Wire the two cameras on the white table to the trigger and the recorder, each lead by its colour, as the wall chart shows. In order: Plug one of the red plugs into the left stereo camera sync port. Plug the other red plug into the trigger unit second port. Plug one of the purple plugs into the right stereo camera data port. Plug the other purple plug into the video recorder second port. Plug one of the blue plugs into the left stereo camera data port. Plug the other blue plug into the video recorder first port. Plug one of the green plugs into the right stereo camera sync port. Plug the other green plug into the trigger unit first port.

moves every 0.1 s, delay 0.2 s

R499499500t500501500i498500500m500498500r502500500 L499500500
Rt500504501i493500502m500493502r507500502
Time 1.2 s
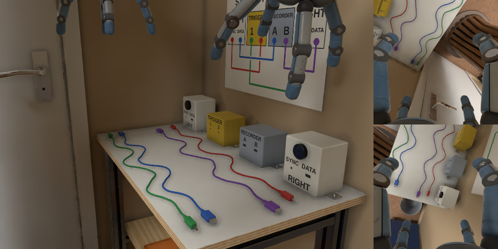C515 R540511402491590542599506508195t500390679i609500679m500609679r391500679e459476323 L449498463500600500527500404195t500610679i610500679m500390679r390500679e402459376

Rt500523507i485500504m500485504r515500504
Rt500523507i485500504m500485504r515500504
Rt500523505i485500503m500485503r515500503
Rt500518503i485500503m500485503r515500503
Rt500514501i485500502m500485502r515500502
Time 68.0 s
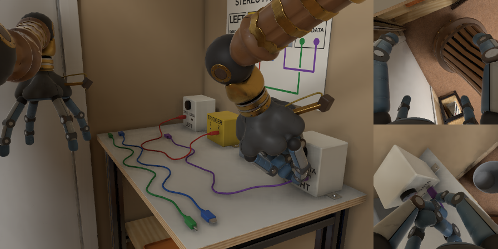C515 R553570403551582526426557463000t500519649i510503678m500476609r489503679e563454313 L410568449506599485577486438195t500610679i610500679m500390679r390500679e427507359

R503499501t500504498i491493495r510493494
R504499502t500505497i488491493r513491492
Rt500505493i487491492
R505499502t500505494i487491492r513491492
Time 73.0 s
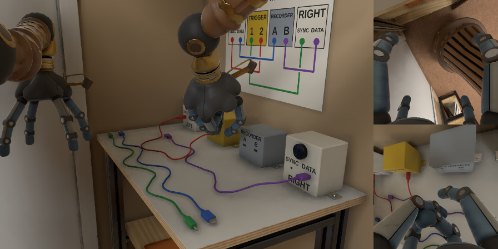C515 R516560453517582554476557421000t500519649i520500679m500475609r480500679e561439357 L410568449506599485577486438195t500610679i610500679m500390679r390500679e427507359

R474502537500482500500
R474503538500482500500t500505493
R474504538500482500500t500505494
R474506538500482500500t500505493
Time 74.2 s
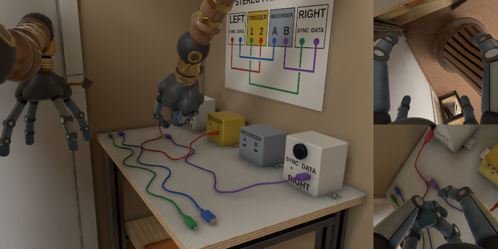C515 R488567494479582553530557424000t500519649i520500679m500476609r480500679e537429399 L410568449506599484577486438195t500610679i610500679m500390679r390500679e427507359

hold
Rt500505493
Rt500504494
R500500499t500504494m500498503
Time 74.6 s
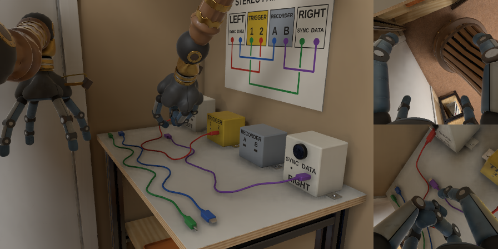C515 R487567494479582553530557424000t500519649i520500679m500476610r480500679e536429399 L410568449506599484577486438195t500610679i610500679m500390679r390500679e427507359

Rt500504494
R500500499
Rt500504495
Rt500504496
hold
R499501501t500504497m500499504
R498503502t500504497
R497507505500499500500t500504497
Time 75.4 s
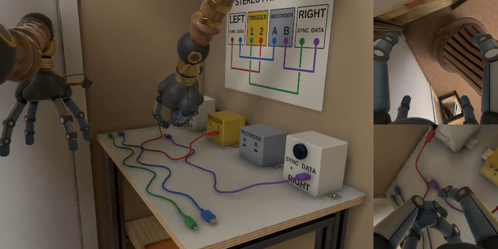C515 R488568494479582553530557424000t500519649i520500679m500475609r480500679e536430399 L410568449506599484577486438195t500610679i610500679m500390679r390500679e427507359

R496511509500498500500
R494514511t500505493
R494515511500499499500
R496514509
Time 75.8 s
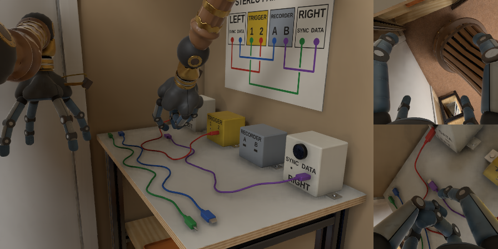C515 R487571496478582553531557424000t500518650i520500679m500476610r480500679e534432402 L410568449506599484577486438195t500610679i610500679m500390679r390500679e427507359

R498511505500499500500
R498508501
R499504500
R499502500t500504496
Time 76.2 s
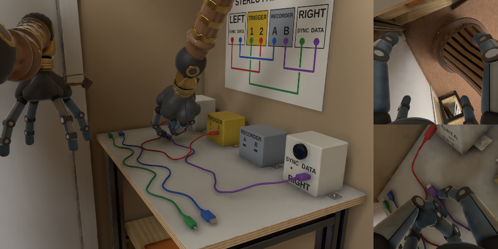C515 R485578500477582552533557425000t500519648i520500679m500476609r480500679e529438406 L410568450506599484577486438195t500610679i610500679m500390679r390500679e427507359

hold
Rt500504497
Rt500504497
Rt500504497
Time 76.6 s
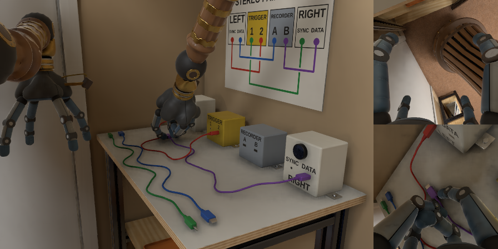C515 R485579501477582552533557425000t500518650i520500679m500475609r480500679e528439406 L410568449506599484577486438195t500610679i610500679m500390679r390500679e427507359

Ri494500500r506500500
Rt500505493
Rt500504494i494500499m500498503r506500499
Rt500504494i493500498r507500498
Rt500504494i492500497r508500497
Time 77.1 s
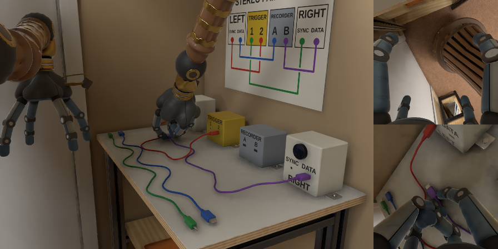C515 R485579501477582552533557425000t500519649i516500679m500476609r485500679e528439406 L410568449506599484577486438195t500610679i610500679m500390679r390500679e427507359

Ri492500498r508500498
Rt500504495i493500497r507500497
Rt500504496i491501496r509500496
Rt500504497i489501494r511500495
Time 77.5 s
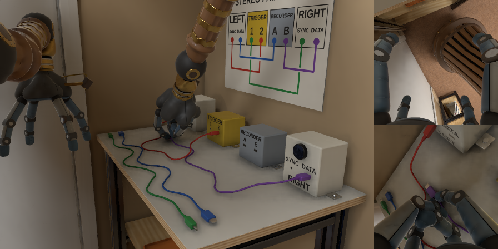C515 R485579501477582552533557425000t500519648i511500679m500476609r490500678e528439406 L410568449506599484577486438195t500610679i610500679m500390679r390500679e427507359

Ri487501492m500499504r512499493
Rt500504497i487502492r513499492
Rt500504497
Rr513500492
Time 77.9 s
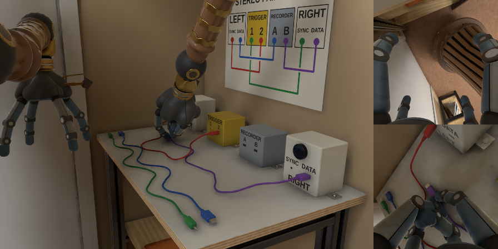C515 R485579501477582552533557425000t500518650i510500679m500475609r490500679e528439406 L410568449506599484577486438195t500610679i610500679m500390679r390500679e427507359

R499498499
R499496499
R500491499
R501485497500501500500
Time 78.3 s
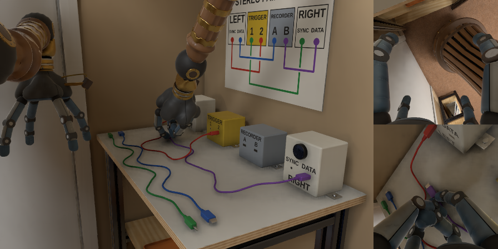C515 R485578501477582552533557425000t500518651i510501679m500476610r490501679e529438406 L410568449506599484577486438195t500610679i610500679m500390679r390500679e427507359

R503480494500504500500
R505478489500507500500
R507479484500510500500e521493480
R510481479500514500500e525500474
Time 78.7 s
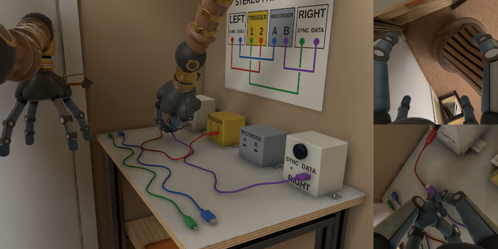C515 R486572499479582553530557423000t500519651i510501679m500476609r490501679e531433404 L410568449506599484577486438195t500610679i610500679m500390679r390500679e427507359

R512485475500516500500e523503474
R513487475500517500500e521505474
R513490475500517500500
R513493475500517500500
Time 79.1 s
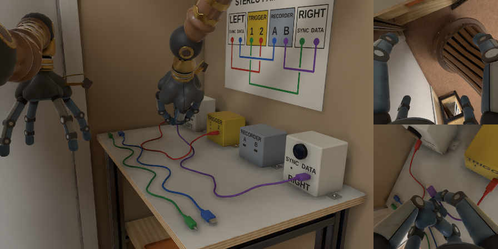C515 R492564490491582556513557419000t500518651i510501679m500476609r490501679e541431394 L410568449506599484577486438195t500610679i610500679m500390679r390500679e427508359

R513494476500517500500
R512495476500517500500
R512497475500517499500
R513498475500517499500
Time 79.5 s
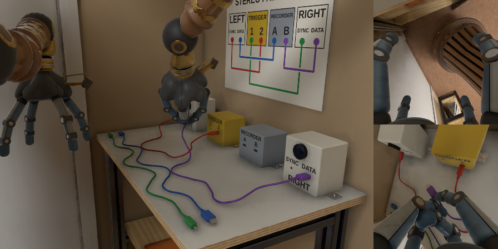C515 R499561478507582557488557419000t500518651i510501679m500476610r490501679e550437380 L410568449506599484577486438195t500610679i610500679m500390679r390500679e427507359

R513499476500517499500
R513500476500517499500
R512501476500517500500
R512502476500517500500
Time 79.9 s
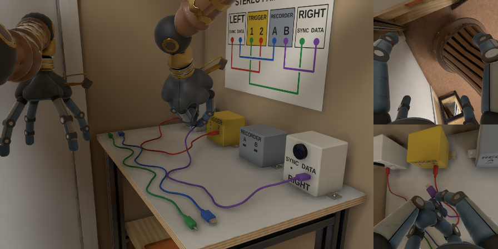C515 R506560467522582553468557424000t500519651i510501679m500476609r490501679e554442373 L410568449506599484577486438195t500610679i610500679m500390679r390500679e427507359

R513503476500518499500
R512504476500518499500
R513505477500517499500
R513506476499517499500
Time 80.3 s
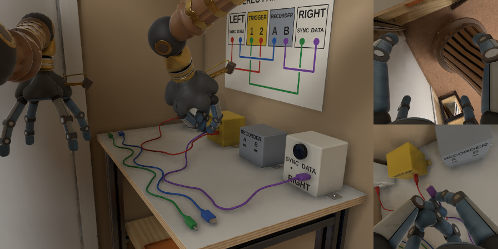C515 R513561456535582546449558436000t500518651i510501679m500476609r490500679e555449366 L410568449506599484577486438195t500610679i610500679m500390679r390500679e427507359

R512507476499517500500
R513509476500517500500
R512511478500516499500
R511511480499515499500
